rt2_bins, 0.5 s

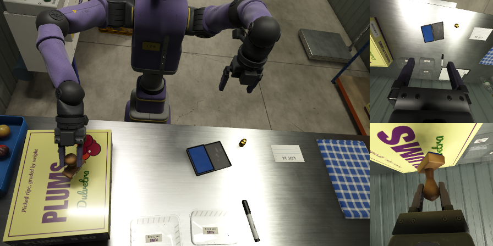R 562 -223 194, 73 3 -68, -3 100 1, 30. L 411 195 369, 0 0 -100, 0 100 0, 68. Camera 876 -58 876, -55 17 -82, 5 98 18

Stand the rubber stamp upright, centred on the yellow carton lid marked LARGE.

0 134 105 115 128 127 124 255 128 128 128 128 128 128 0
